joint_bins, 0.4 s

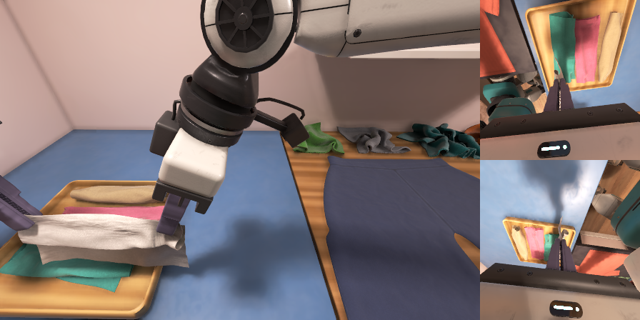R joints 127 9 -98 101 131 -58 -12, 319 137 168, -5 43 -90, -99 -12 0, 3. L joints 140 89 -105 119 122 -109 -43, 296 350 168, 3 -27 -96, 99 12 0, 4. Torso joints 201. Base. Head 8 36. Camera 157 12 406, 80 11 -59, 14 -99 0

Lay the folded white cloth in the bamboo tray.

127 105 131 112 127 133 135 2 111 143 150 118 119 109 107 7 128 128 128 128 128 128
